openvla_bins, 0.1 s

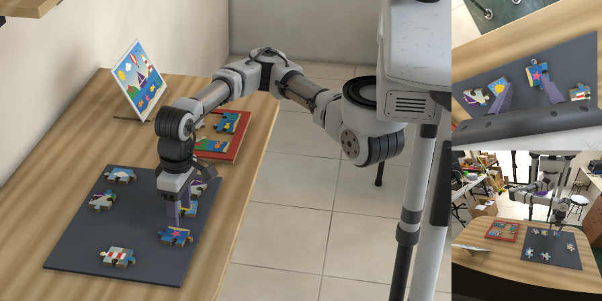R -100 134 1576, 2 84 54, -33 52 -79, 59. Base. Camera 1030, -2 -84 -54

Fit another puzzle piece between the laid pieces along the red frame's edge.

127 131 125 128 128 128 137 128 128 128
